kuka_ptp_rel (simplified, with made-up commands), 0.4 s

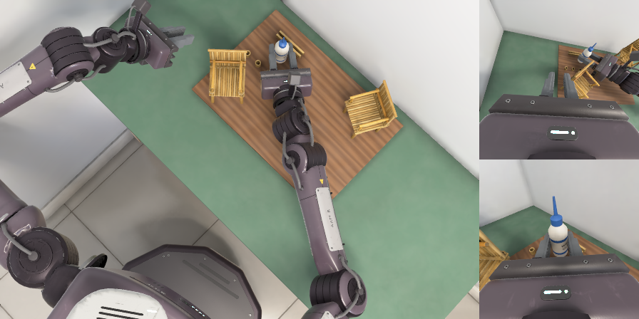R joints 51 9 -62 68 -6 -19 -130, 715 134 72, 76 59 -28, 62 -79 -1, 31. L joints 86 81 -75 113 -51 -4 -68, 583 302 193, 70 -30 -65, -24 -95 18, 18. Torso joints 626. Base. Camera 234 -62 1330, 17 10 -98, 55 -84 0

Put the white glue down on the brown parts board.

R: PTP_REL {A1 -0.66, A2 -2.32, A3 -1.69, A4 -5.30, A5 2.65, A6 3.14, A7 -0.93}
R: GRIP(27.3)
L: PTP_REL {A1 0.01, A2 0.69, A3 0.06, A4 -0.46, A5 0.30, A6 -0.83, A7 -10.09}
